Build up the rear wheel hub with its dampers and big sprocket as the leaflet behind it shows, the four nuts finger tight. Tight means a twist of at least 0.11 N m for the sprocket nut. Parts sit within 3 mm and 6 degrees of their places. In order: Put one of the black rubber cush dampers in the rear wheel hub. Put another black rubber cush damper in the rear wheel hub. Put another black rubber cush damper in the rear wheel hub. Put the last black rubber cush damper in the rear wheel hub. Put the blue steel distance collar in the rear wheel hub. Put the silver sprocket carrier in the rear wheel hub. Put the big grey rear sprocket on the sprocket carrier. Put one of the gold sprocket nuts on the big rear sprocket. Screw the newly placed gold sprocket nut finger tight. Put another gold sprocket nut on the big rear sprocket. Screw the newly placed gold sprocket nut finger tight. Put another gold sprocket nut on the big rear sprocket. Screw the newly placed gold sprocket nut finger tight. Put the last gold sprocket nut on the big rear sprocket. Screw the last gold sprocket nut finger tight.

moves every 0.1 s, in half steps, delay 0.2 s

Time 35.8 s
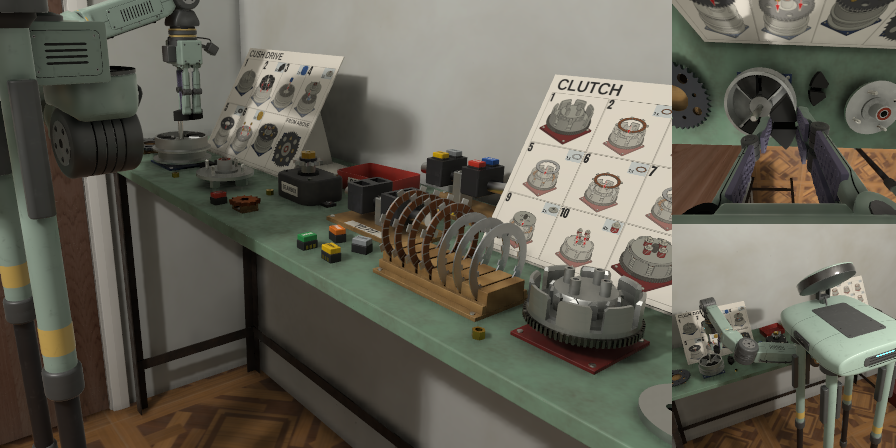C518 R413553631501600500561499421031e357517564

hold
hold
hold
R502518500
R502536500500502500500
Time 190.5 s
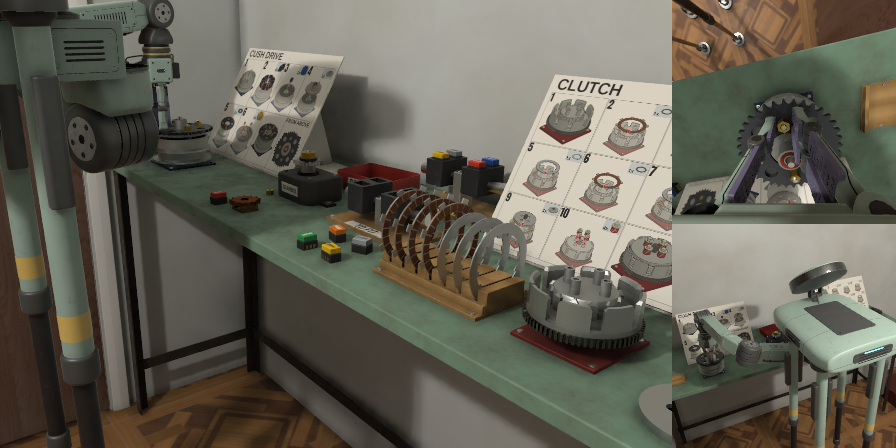C518 R398561632500600500447500585020e347512558

hold
hold
R500500500
hold
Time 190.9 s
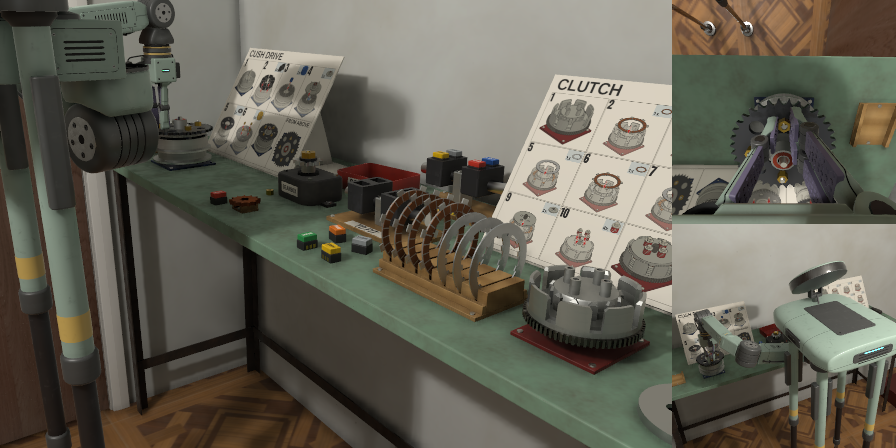C518 R398561632500600500440500580014e347514558

hold
hold
R500500500500528500500
R500500500500574500500
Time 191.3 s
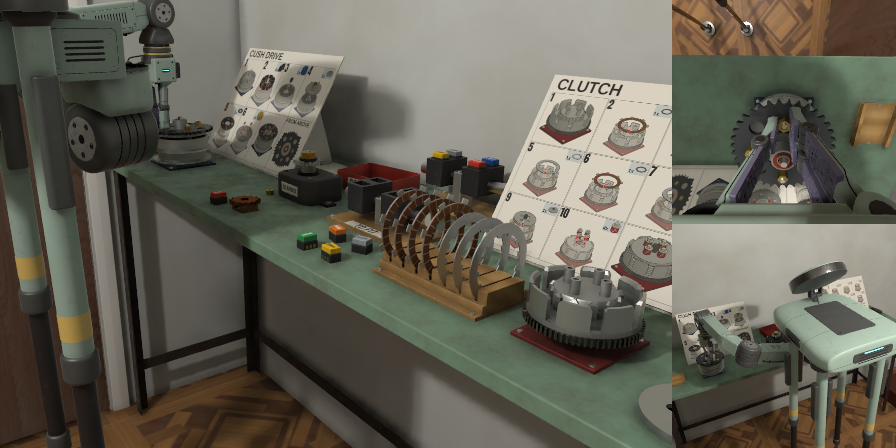C518 R398561632500600500440500580013e347514558

R500500500500608500500
R500500500500620500500
R500500500500622500500
R500500500500622500500
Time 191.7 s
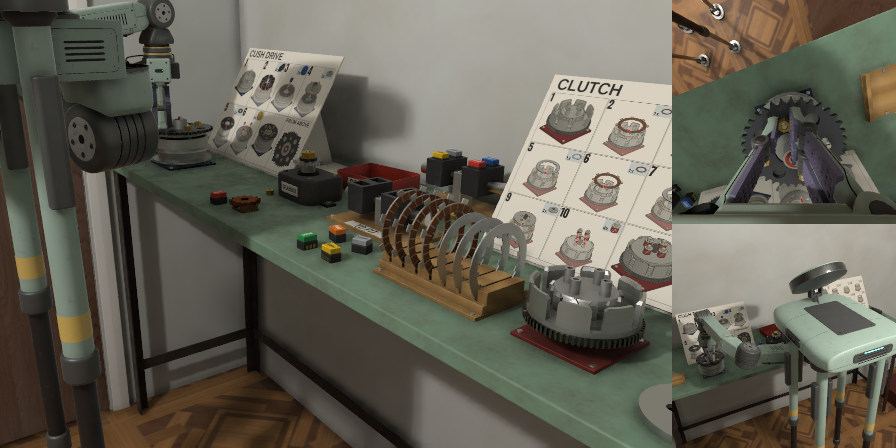C518 R398561632500600500482500598013e346517559

R500500500500622500500e500502502
R500500500500620500500
R500500502500624500500e500504502
R500500502500626500500e502496500
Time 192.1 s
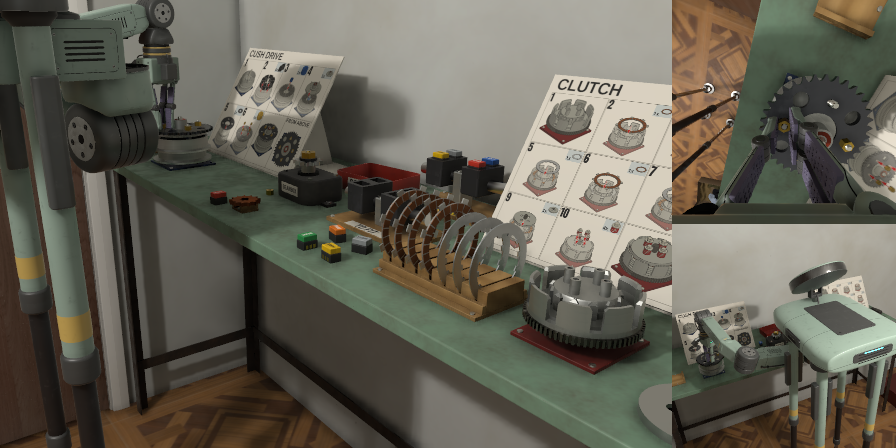C518 R398561632500600500573500569013e346520560

R500500500500622500500
R500500500500622500500e500502500
R500500500500620500500e502492498
R500500500500622500500
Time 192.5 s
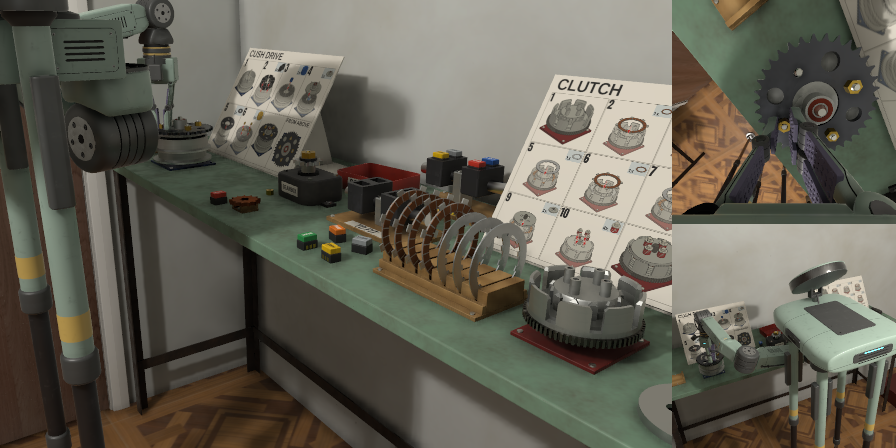C518 R398561632500600500599500485013e346521561

R502500500500624500500e500508504
R502500500500624500500e500498500
R502500500500620500500
R502500500500624500500e500500500
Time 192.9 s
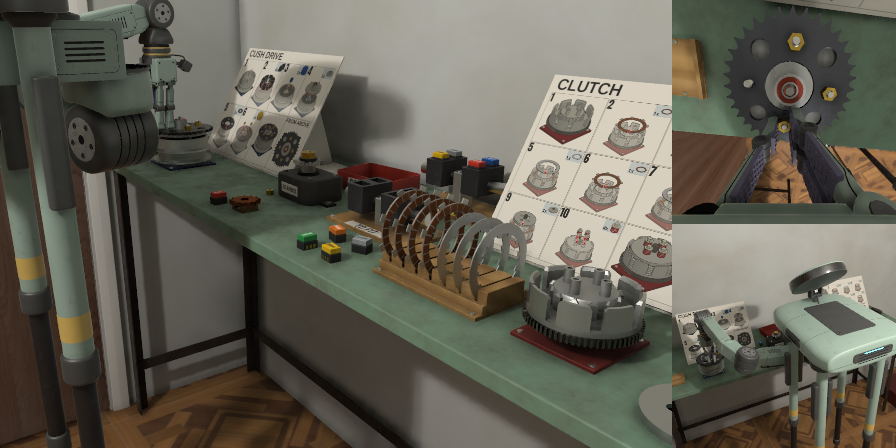C518 R398561632500600500559500419013e346521561

R500500502500624500500e502492498
R500500500500624500500
R502500500500622500500e500500500
R502500500500620500500e500494498
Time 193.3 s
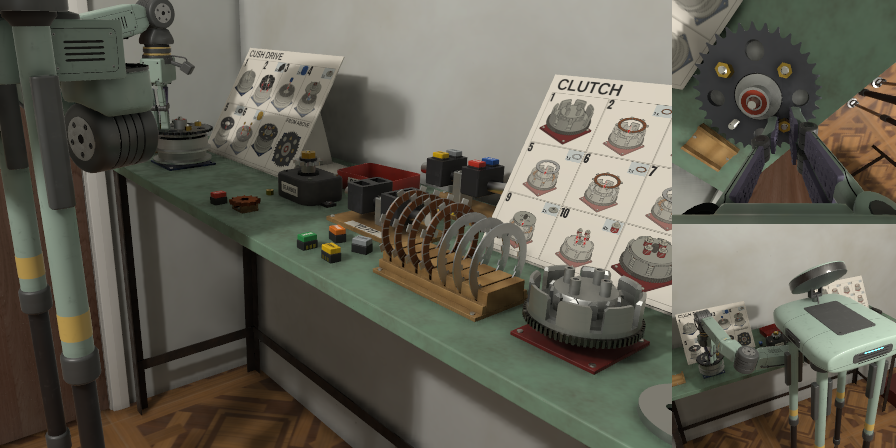C518 R398561632500600500474500403013e346520561

R502500500500622500500
R500500500500624500500e500500500
R500500500500624500500e500492496
R500500500500622500500
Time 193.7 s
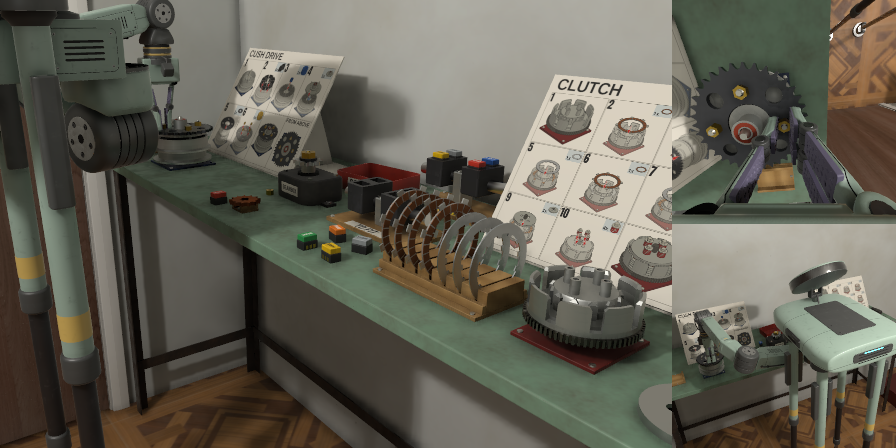C518 R398561632500600500409500459013e346521561

R500500500500596500500
R500500500500548500500
R500500500500514500500
hold
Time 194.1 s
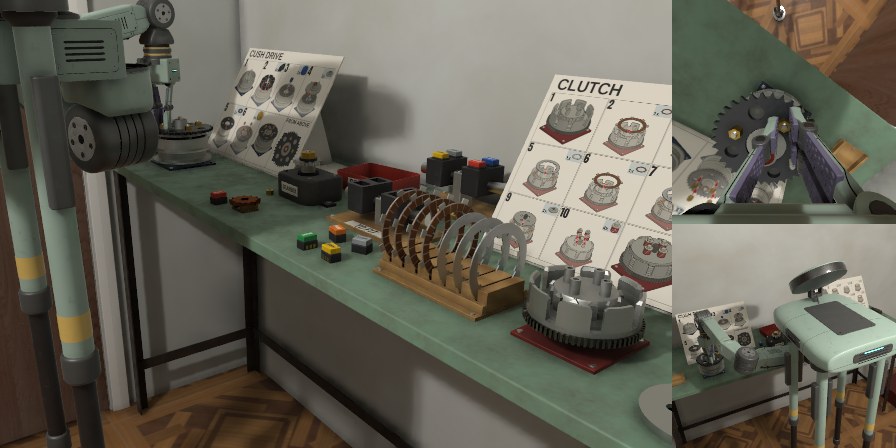C518 R398562632500600500410500543013e346523561

hold
R500500500500500500510
R500500500500500500507
hold
